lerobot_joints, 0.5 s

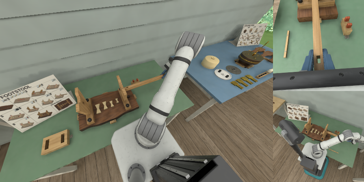R joints 57 47 86 25 86 -154, 406 -360 186, 5 70 -71, 100 -7 0, 20. Torso joints 535. Base. Camera -11 116 777, 52 -27 -81, -46 -89 0
{"j1.pos": 57.0, "j2.pos": 47.3, "j3.pos": 85.6, "j4.pos": 25.0, "j5.pos": 86.1, "j6.pos": -153.9, "grip.pos": 18, "t1.pos": 535.4, "forward.pos": 0.0, "left.pos": 0.0, "turn_left.pos": 0.0}

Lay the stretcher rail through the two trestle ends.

{"j1.pos": 56.4, "j2.pos": 46.3, "j3.pos": 87.9, "j4.pos": 25.7, "j5.pos": 85.2, "j6.pos": -154.1, "grip.pos": 1, "t1.pos": 535.4, "forward.pos": 0.0, "left.pos": 0.0, "turn_left.pos": 0.0}
